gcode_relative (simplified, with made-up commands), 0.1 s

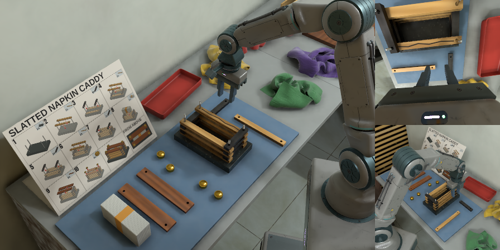R 475 -254 150, 2 0 -100, 90 -44 2, 36. Base. Camera 350 760 1091, 17 -66 -73, -97 -24 0

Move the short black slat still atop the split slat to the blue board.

G91 G1 X-8.2 Y19.9 Z4.6 A0.2 B0.5 C0.3 S35.8
